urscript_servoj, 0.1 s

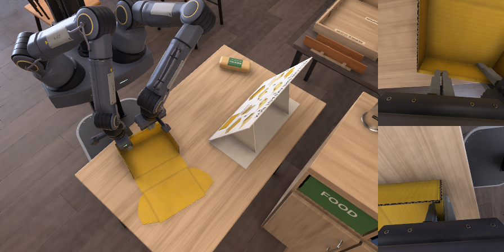R joints -51 74 -49 110 -103 -39 46, 405 -50 16, 0 17 -99, -100 1 0, 9. L joints 11 62 40 99 -58 65 -113, 410 59 77, -20 0 -98, 8 -100 -2, 3. Torso joints 533. Base. Camera 1026 -155 1086, -45 29 -85, 54 84 0
servoj([-0.8964, 1.2930, -0.8581, 1.9239, -1.7967, -0.6800, 0.8008]) # right
rq_move(233) # right
servoj([0.1882, 1.0865, 0.6949, 1.7358, -1.0085, 1.1308, -1.9639]) # left
rq_move(248) # left
set_torso([0.533])
set_base([0.000, 0.000, 0.0000])

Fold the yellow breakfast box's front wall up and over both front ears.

servoj([-0.8944, 1.2836, -0.8549, 1.9356, -1.7879, -0.6744, 0.7854]) # right
rq_move(177) # right
servoj([0.1894, 1.0711, 0.7020, 1.7452, -0.9995, 1.1333, -1.9642]) # left
rq_move(240) # left
set_torso([0.532])
set_base([0.000, 0.000, -0.0003])
